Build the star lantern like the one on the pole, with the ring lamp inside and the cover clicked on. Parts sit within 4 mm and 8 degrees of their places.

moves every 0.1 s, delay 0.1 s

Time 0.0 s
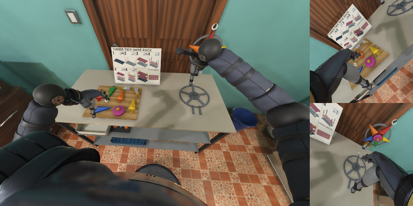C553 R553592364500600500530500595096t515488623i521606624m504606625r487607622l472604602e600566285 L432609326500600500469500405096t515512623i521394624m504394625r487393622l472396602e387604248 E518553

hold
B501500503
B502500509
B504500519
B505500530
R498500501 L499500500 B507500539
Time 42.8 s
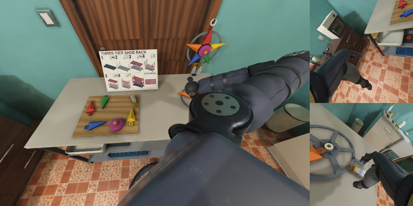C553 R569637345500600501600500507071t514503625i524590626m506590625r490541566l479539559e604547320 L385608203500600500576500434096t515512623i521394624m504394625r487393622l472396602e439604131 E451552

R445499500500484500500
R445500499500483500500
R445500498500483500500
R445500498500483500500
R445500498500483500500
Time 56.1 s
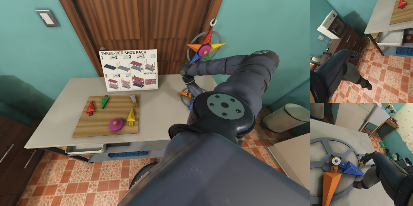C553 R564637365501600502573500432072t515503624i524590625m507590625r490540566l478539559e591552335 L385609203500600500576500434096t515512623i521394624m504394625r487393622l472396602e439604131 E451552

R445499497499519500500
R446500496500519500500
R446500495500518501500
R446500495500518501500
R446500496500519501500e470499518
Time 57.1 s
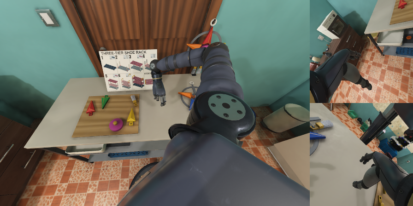C553 R507636361501600500514500401072t515503624i524590625m507590625r490540566l478539559e559555354 L385609203500600500576500434096t515512623i521394624m504394625r487393622l472396602e439604131 E451552

R447500496500519501500
R447499496501518501500
R447500496501518501500e471501505
R446500496500519501500e469501504
R446500496500519501500
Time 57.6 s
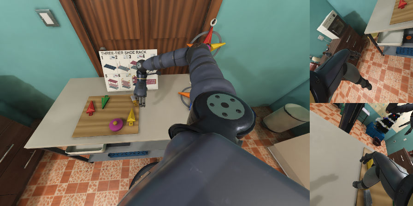C553 R478636359501600500479500402072t515503624i524590625m507590625r490540566l478539559e543556357 L385609203500600500576500434096t515512623i521394624m504394625r487393622l472396602e439604131 E451552

R447500496500518501500
R447500497501518501500
R447499497501519500500
R447500496501519500500
R446500496501519501500
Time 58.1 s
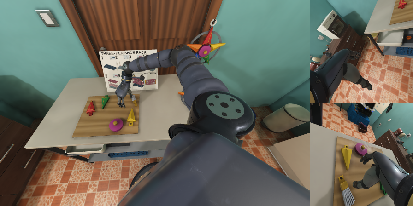C553 R449637357501600499447500415072t515503624i524590625m507590625r490540566l478539559e525559357 L385609203500600500576500434096t515512623i521394624m504394625r487393622l472396602e439604131 E451552

R446500496501518501500
R447499496500518501500
R447500497501519501500
R446500497501519501500
R446500497501518501500
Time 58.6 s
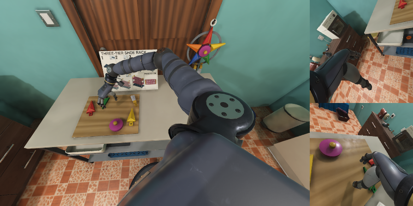C553 R421637354500600499421500438072t515503624i524590625m507590625r490540566l478539559e506560352 L385609203500600500576500434096t515512623i521394624m504394625r487393622l472396602e439604131 E451552

R447500497501518500500
R448501497501518500500
R453504497501517501500
R461508498501514501500
R474512499502509500500
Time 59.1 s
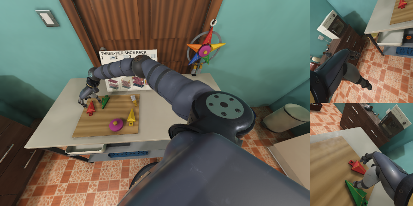C553 R396637353500600499407500464072t515503624i524590625m507590625r490540566l478539559e488562342 L385609203500600500576500434096t515512623i521394624m504394625r487393622l472396602e439604131 E451552

R486513500502505500500
R496509501501502500500
hold
hold
hold
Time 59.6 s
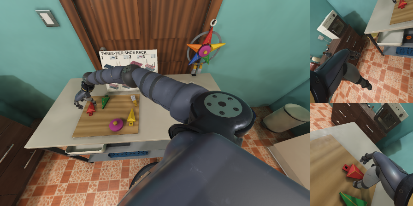C553 R388642352500600500404500473072t515503624i524590625m507590625r490540566l478539559e480567335 L385609203500600500575500434096t515512623i521394624m504394625r487393622l472396602e439604131 E451552

hold
R500509500t500505500i500496500m500496500
R500517500m500495500
R500519499t500505500i500496500m500495500
R499515500t499505500i500495500m500495500
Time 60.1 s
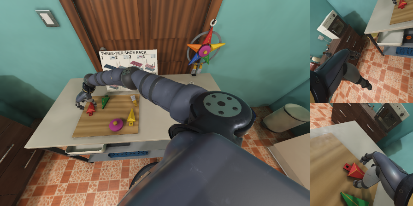C553 R388645352500600500404500472065t516507624i524587625m507587625r490540566l478539559e479570333 L385609203500600500576500434096t515512623i521394624m504394625r487393622l472396602e439604131 E451552

R500511500t499505500m500495500
R500507500t500505500i500495500m500495500
Rt500504500i500495500m500495500
R500501500t500504500i500495500m500495500
Rt500504500i500495500m500495500
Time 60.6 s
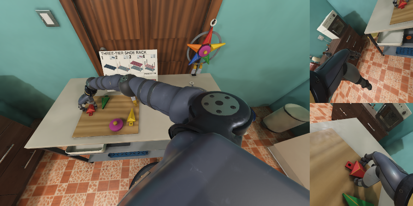C553 R388650352500600500404500472050t515514624i524579626m506578625r490540566l478539559e476574329 L385609203500600500575500434096t515512623i521394624m504394625r487393622l472396602e439604131 E451552

Rt500504500i500495500m500495500
Rt500504500i500495500m500495500
Rt500499500i500499500m500495500
Rm500495500
Rt500502500i500498500m499500500
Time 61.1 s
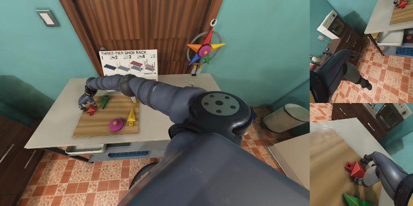C553 R388650352500600500404500472043t515515624i524575626m506571625r490540566l478539559e476574329 L385609203500600500575500434096t515512623i521394624m504394625r487393622l472396602e439604131 E451552

Rt501509499i500496499m500499499r500500499l501500499
Rt501514498i500494499m500497499r500500497l501500497
Rt501515498i499493499m500495499
Rt501513498i499492499m500495498r500500497l501500497
Rt501513498i499491499m500493498r500500497l501501497
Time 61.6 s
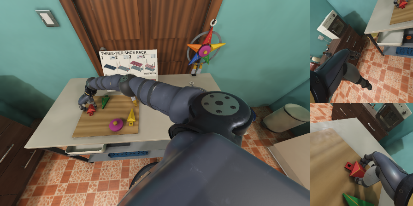C553 R388650352500600500404500472040t515518624i524575626m506571625r490540563l479539557e476574329 L385609203500600500576500434096t515512623i521394624m504394625r487393622l472396602e439604131 E451552

hold
R500498500r500500497l500500498
R500489500r500501497l500500498
R501479501
R511470503
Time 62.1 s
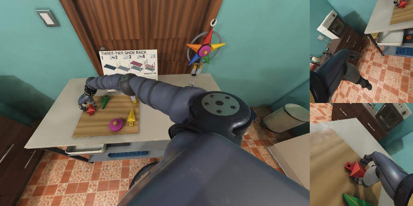C553 R388649352500600500404500472039t515518624i524574626m507570625r490540559l479540553e477573330 L385609203500600500575500434096t515512623i521394624m504394625r487393622l472396602e440604131 E451552

R524469505t501514498m500495499r500501498l500501499
R539477510499502500500
R549489512499502500500e548470533
R554496512499502500500m499494498r500501499l500501499e550476528
R554499512
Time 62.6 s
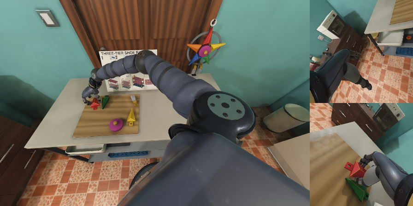C553 R405637357500600501403500475040t515518624i524574626m507571625r490542557l478541552e501554350 L385609203500600500575500434096t515512623i521394624m504394625r487393622l472396602e439605131 E451552

R554500512500502499500
R553500512500502500500
R553500512499502500500
R554501513499502499500
R554500513
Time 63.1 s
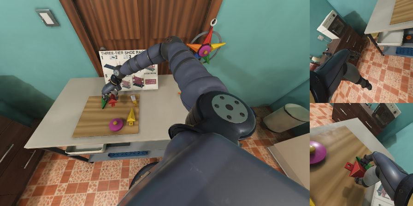C553 R434636363499600500402499479039t515518624i524574626m506570625r490542556l478542551e527549357 L385609203500600500575500434096t515512623i521394624m504394625r487393622l472396602e439604131 E451552

R554500513500502499500
R553499513500502500500
R553500513500502500500
R554501513500502500500
R554500513e550508488
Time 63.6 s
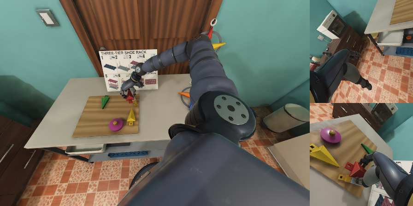C553 R463636370499600501402500482039t515518624i524574626m506570625r490542556l478542551e554549355 L385609203500600500575500434096t515512623i521394624m504394625r487393622l472396602e439604131 E451552

R553500513500502499500e547508486
R553500513499502499500
R553500513499502500500
R554500513500502500500
R554500513500502499500
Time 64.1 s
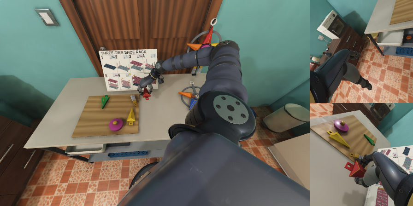C553 R492636377499600500401499486039t515518624i524574626m506570625r490542556l478542551e577552346 L385608203500600500575500434096t515512623i521394624m504394625r487393622l472396602e439604131 E451552

R553500513500502499500
R553500513500502500500
R553500513500502500500
R554500513500502500500
R554500513500502499500
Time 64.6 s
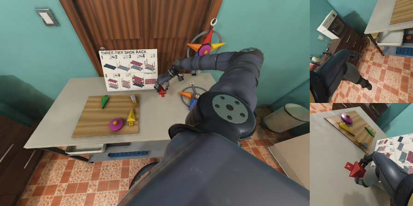C553 R520636384499600500401499490039t515518624i524574626m506570625r490542556l478542551e591553335 L385608203500600500575500434096t515512623i521394624m504394625r487393622l472396602e439604131 E451552

R553500513499502499500
R553500513499502500500
R553501514500502500500
R553501513500502499500
R553500513500502499500e503504495
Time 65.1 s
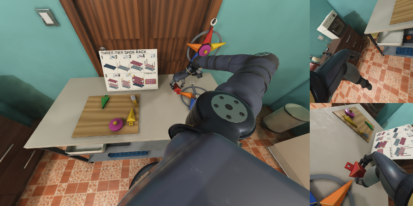C553 R549636391499600500400499493039t515518624i524574626m506570625r490542556l478542551e596553330 L385608203500600500575500434096t515512623i521394624m504394625r487393622l472396602e439604131 E451552

R553500513500502500500
R553502513500502500500
R551505512500502499500
R541510510500502499500e480496521
R530515507
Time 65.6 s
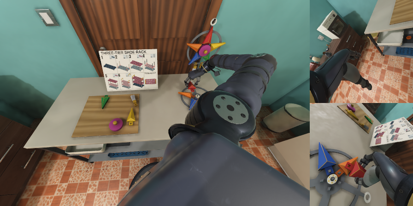C553 R576637397499600500400499497039t515518624i524574626m506570625r490542556l478542551e592554334 L385608203500600500576500434096t515512623i521394624m504394625r487393622l472396602e439604131 E451552

R520517506500501499500
R511517505
R504514503
R501508500
R500502500501500500500
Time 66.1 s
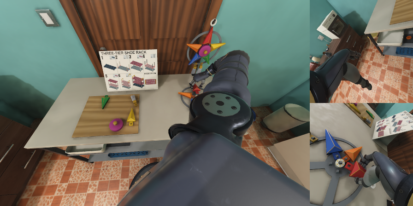C553 R584646399500600499400500498039t515518624i524574626m506570625r490542556l478542551e580558343 L385609203500600500576500434096t515512623i521394624m504394625r487393622l472396602e439604131 E451552

hold
hold
hold
R500501500500501500500
R500502500499503501500t500514498m501495498r499501499
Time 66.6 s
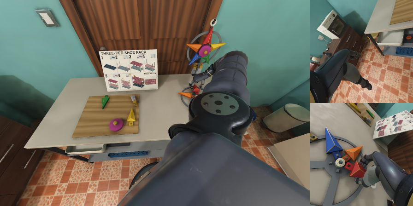C553 R584646399500600500400500499039t515518624i524574626m506570625r490542556l478542551e581558343 L385609203500600500576500434096t515512623i521394624m504394625r487393622l472396602e439604131 E451552

R501503500499503501500e500506498
R500504500500502500500
R501505500
R500505500
R500505500
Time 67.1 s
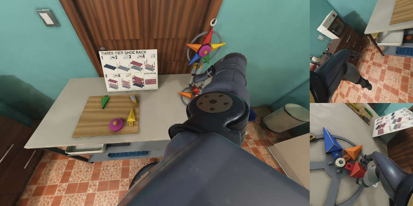C553 R584648399500600500400500502039t514518624i524574626m507571625r489543556l478542551e580560343 L385609203500600500576500434096t515512623i521394624m504394625r487393622l472396602e439604131 E451552

R500505500
R500505500
R500504500
R500503500
R500502500t502513498m499494499
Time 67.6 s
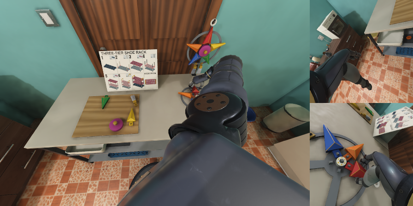C553 R584651399500600500400500502039t514518624i524574626m507571625r489543556l478542551e579562344 L385609203500600500575500434096t515512623i521394624m504394625r487393622l472396602e439604131 E451552

hold
hold
R500501500t502511499i499493499m500495499
R500502500t500504500i500497500m500498500e502504499
Rt500499500i500501500m500501500
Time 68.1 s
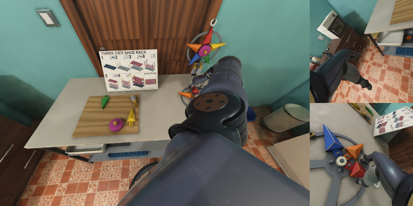C553 R584651399500600500400500502040t515517625i524574626m507570625r489543556l478542551e578564344 L385609203500600500575500434096t515512623i521394624m504394625r487393622l472396602e439604131 E451552

Rt500499500i500502500m500503500
Rt500497500i500504500m500504500
Rt500496500i500504500m500504500
Rt500490500i500510500m500513500r500499502l500499501
R500497500t500489500i500513500m500515500r500498506l501498505
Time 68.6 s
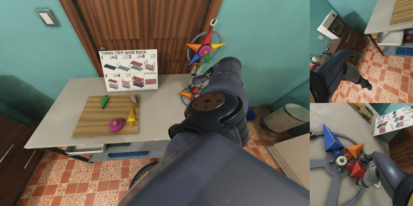C553 R584652399500600500400500502049t514513625i524579626m507575626r489543556l478542551e579564343 L385609203500600500576500434096t515512623i521394624m504394625r487393622l472396602e439604131 E451552

R500489500r500499504l500499504
R499479500t501496500i500504500r501497504l501498504
R491470498499500500500t501499500r501498504l501498503
R481467496l501499503
R465474494r500500502e528479477 Le500500500
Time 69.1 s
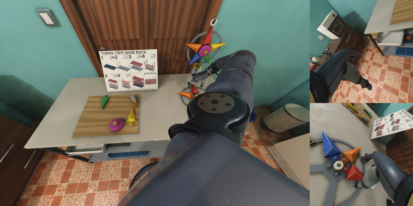C553 R580640399500600499400500502071t515503625i524590626m507589626r491539564l479538557e589553337 L385609203500600500575500434096t515512623i521394624m504394625r487393622l472396602e439604131 E451552

R453485492501499500500r500500502
R447494492r499501501l500500501
R445498492500499501500r499501501l500500501
R445500491
R445500491500499500500r500500501
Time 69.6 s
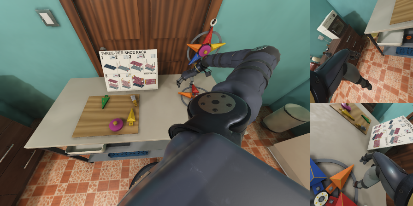C553 R556636395500600499400500501071t515503625i524590626m507589626r490540565l479539559e594549332 L385609203500600500575500434096t515512623i521394624m504394625r487393622l472396602e439604131 E451552

R446500491500499500500
R446500491
R445500491500499501500
R446500491
R446500491500499500500
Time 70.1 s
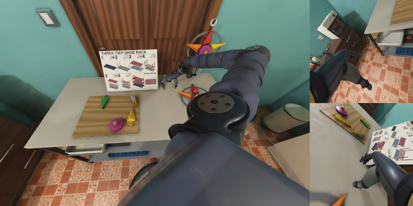C553 R524636390500600499400500499071t515503625i524590626m507589626r490540566l479539559e588551337 L385609203500600500575500434096t515512623i521394624m504394625r487393622l472396602e439604131 E451552

R446500491
R445499491
R446499491
R446499491500499501500
R446500491e469508518
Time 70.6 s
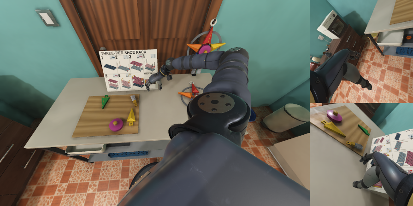C553 R498636386500600499400500498071t515503625i524590626m507589626r490540566l479539559e580555344 L385609203500600500576500434096t515512623i521394624m504394625r487393622l472396602e439604131 E451552

R446500492500499500500
R446499492
R446500491
R446500491501499500500
R446500491e458504511
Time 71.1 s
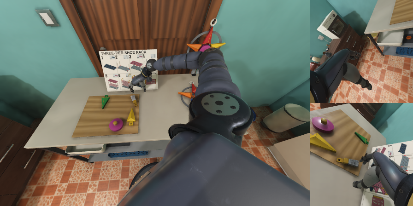C553 R466636381500600499400500496071t515503625i524590626m507589626r490540566l479539559e557560354 L385609203500600500576500434096t515512623i521394624m504394625r487393622l472396602e439604131 E451552

R446500491e456502509
R446500491e453502507
R446500491500499501500e452503504
R446499492
R446499492
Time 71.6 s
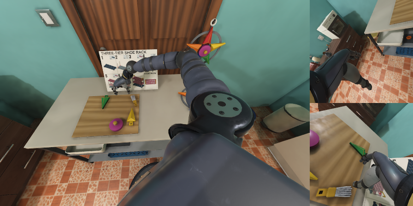C553 R437636376500600499400500495071t515503625i524590626m507589626r490540566l479539559e532562357 L385609203500600500576500434096t515512623i521394624m504394625r487393622l472396602e439604131 E451552

R446500491500499500500
R447501491
R453504492
R461507494
R474510496
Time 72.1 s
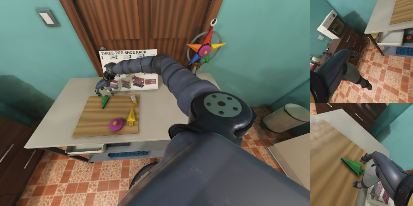C553 R411638372500600499400500494071t515503625i524590626m507589626r490540566l479539559e506566351 L386609203500600500576500434096t515512623i521394624m504394625r487393622l472396602e439604131 E451552

R485512498
R495508499
R499503500
hold
R500500500
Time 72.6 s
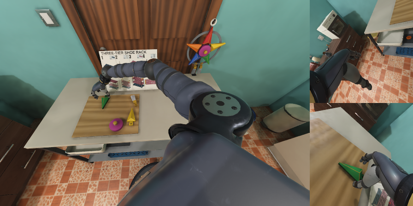C553 R407641372500600499400500494071t515503625i524590626m507589626r490540566l479539559e501569348 L385609203500600500575500434096t515512623i521394624m504394625r487393622l472396602e439604131 E451552

hold
hold
R500508500501499500500t500504500i500498500m500495500
R500516501
R500519500m500495500
R500516500t500503500i500498500m500495500
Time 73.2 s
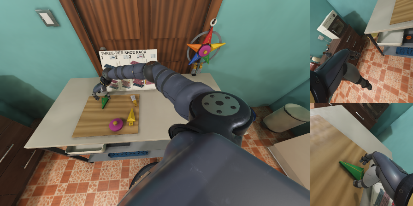C553 R407645372500600500400500493065t515506625i524588626m507585626r490540566l479539559e500571347 L385609203500600500576500434096t515512623i521394624m504394625r487393622l472396602e439604131 E451552

R500511500t500503500m500495500
R500507500501500500500t500503500m500495500
Rt500503500i500498500m500495500
Rt500504500m500494500
Rm500494500
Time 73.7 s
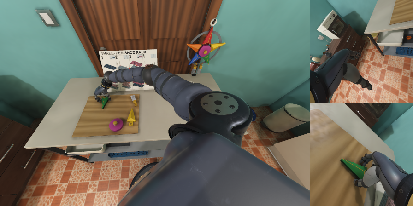C553 R407650372500600501400500493056t515510625i524586626m506578626r490540566l479539559e499574346 L385609203500600500576500434096t515512623i521394624m504394625r487393622l472396602e439604131 E451552

Rt500504500i500497500m500494500
Rt500504500m500494500
Rt500504500m500494500
Rt500499499i500497499m500500499
Ri500496499
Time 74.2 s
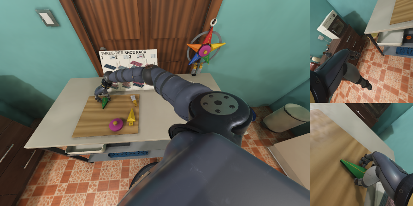C553 R407650372500600501400500493049t516513625i524582626m507571626r490540566l479539559e499574346 L385609203500600500576500434096t515512623i521394624m504394625r487393622l472396602e439604131 E451552

Ri500495500
Rt499500500i500495500
Ri500495500
R500500500i500495500
Ri500495500
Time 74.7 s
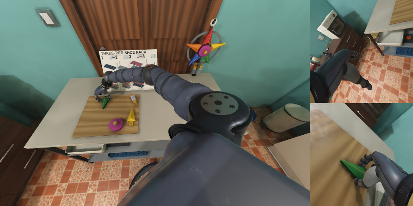C553 R407650372500600501400500493046t515512624i524574625m507572625r490540566l479539559e499574346 L385609203500600500575500434096t515512623i521394624m504394625r487393622l472396602e439604131 E451552

Ri500495500
Ri500495500
Ri500495500
Ri500495500
Ri500495500
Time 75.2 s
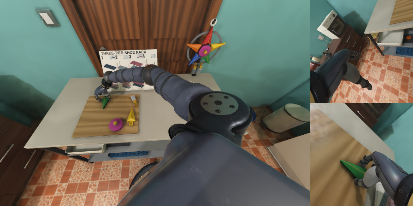C553 R407650372500600501400500493043t515512624i524567626m507572625r490540566l479539559e499574346 L385609203500600500575500434096t515512623i521394624m504394625r487393622l472396602e439604131 E451552

Rt501506500i500499500m500499500
Rt501511499i499498499m500497499r500501498l500501499
Rt501515499i499496498m500495499r500500497l501500497
Rt501512499i499494498r500500497l501501497
Rt501513499i499491498m499493499r500500497
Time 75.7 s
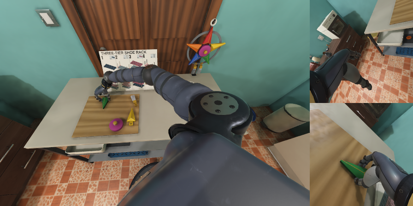C553 R407650372500600501400500493039t515515624i524567625m507571625r490540563l479539556e499574346 L385609203500600500575500434096t515512623i521394624m504394625r487393622l472396602e439604131 E451552

Rr500500497l501500498
Rr500500497l500500498
Rt501514498m500494498r500500497l500500498
Rt501515498r500501497l500500498
Rr500501497l500501498
R500498500
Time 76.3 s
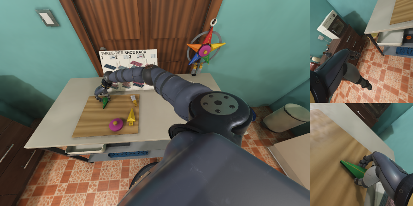C553 R407650372500600501400500493039t515514624i524566625m506570625r490540559l479540553e499574346 L385609203500600500575500434096t515512623i521394624m504394625r487393622l472396602e439604131 E451552

R500490500
R502480500r500501499l500501499
R512471500500499500500
R525469500500498500500
R539477500499497500500r499501499l500501499
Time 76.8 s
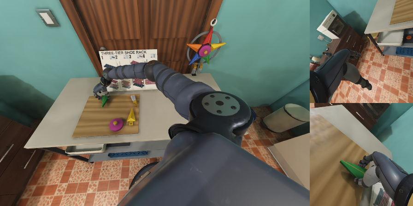C553 R411641372500600501400500492039t515514624i524566625m506570625r490542557l478541552e508567351 L386609203500600500575500434096t515512623i521394624m504394625r487393622l472396602e439604131 E451552

R549489499499496500500
R554497498499495500500
R555499498500495500500
R556500498500495500500
R555500498499495500500
